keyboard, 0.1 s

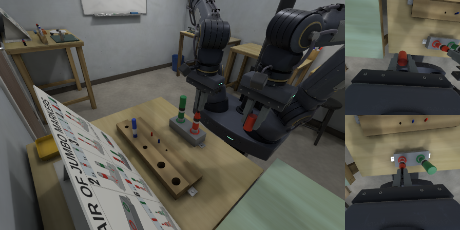R 113 312 475, 0 100 0, -64 0 76, 5. L 231 271 351, 0 100 0, -64 0 76, 24. Base. Camera 468, 4 60 80, 100 -7 0

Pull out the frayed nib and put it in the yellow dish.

R> a12 r6 w1 x5 L> x24
